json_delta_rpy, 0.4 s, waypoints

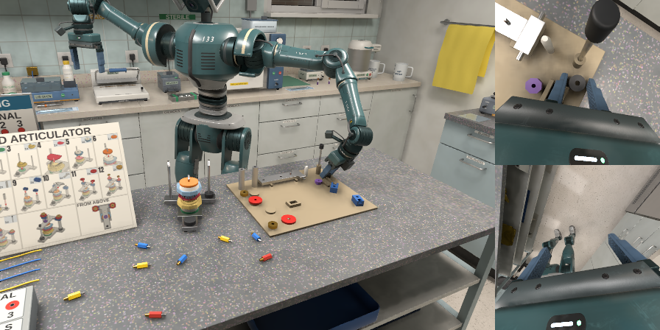R 375 -300 341, 0 0 -100, 0 -100 0, 110. L 185 586 24, -24 -46 -86, -89 45 1, 37. Base. Camera 1385 765 600, -84 -35 -43, -40 92 3

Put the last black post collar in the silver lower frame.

{"right": {"position": {"x": -0.1, "y": -0.1, "z": 0.0}}, "left": {"position": {"x": -0.3, "y": 0.2, "z": 0.2}, "rotation": {"roll": 0.1, "pitch": 0.0, "yaw": 0.0}, "grip": 0.01}, "base": {"forward": 0.1, "left": 0.0, "turn_left": 0.0}}
